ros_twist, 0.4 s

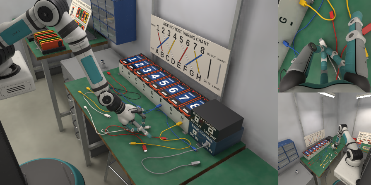R 560 -386 30, 59 -27 -76, -69 32 -64, 1, tips 0 -7 143, 98 -32 141, 7 6 144, -7 6 144, -89 -29 145. Base. Camera 83 -1174 861, 42 71 -57, 86 -51 -1

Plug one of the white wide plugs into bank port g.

twist: {linear: {x: 0.000, y: 0.000, z: 0.018}, angular: {x: 0.00, y: 0.00, z: 0.00}}
gripper: {position: 0.000}
thumb: {thumb_x: 0.000, thumb_y: 0.000, thumb_z: 0.000}
index: {index_x: 0.000, index_y: 0.000, index_z: 0.000}
middle: {middle_x: 0.000, middle_y: 0.000, middle_z: 0.000}
ring: {ring_x: 0.000, ring_y: 0.000, ring_z: 0.000}
little: {little_x: 0.000, little_y: 0.000, little_z: 0.000}
cmd_vel: {linear: {x: 0.000, y: 0.000}, angular: {z: 0.000}}
